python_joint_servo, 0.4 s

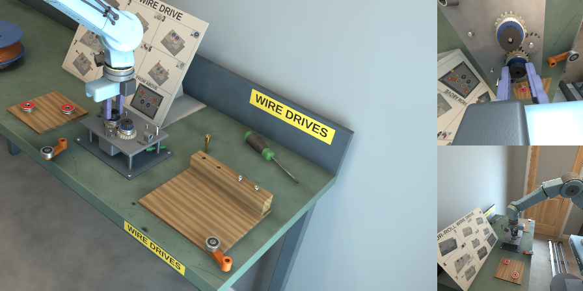R joints -23 49 -25 85 8 61 66, 638 89 95, -1 1 -100, -100 2 1, 24. Torso joints 520. Base. Camera -2 -619 707, 68 44 -59, 62 -77 14
arm.servo_j([-0.408, 0.853, -0.429, 1.491, 0.136, 1.057, 1.153])
arm.gripper.move(0.024)
torso.move(0.520)
base.move(0.000, 0.000, 0.000)

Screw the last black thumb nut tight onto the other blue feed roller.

arm.servo_j([-0.516, 0.903, -0.643, 1.509, 0.309, 1.131, 1.737])
arm.gripper.move(0.000)
